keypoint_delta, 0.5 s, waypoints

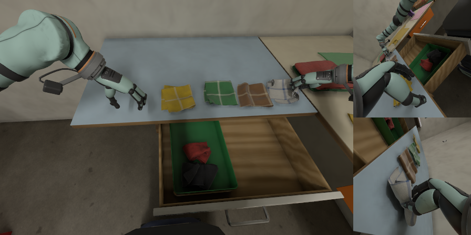R 496 401 442, 0 90 43, -97 -10 22, 0, tips 15 33 103, 21 46 105, 4 47 105. L -127 316 260, 0 100 0, -100 0 1, 51, tips 13 -8 104, 17 -71 105, 4 -71 105. Base. Head -5 38. Camera 565, 2 82 57, 100 -2 0

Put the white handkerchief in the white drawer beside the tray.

R478454494508499497517502495t500515494i495491496m500494497 L500500500495501500504501500t500501500i500500500m500500500 B500500500
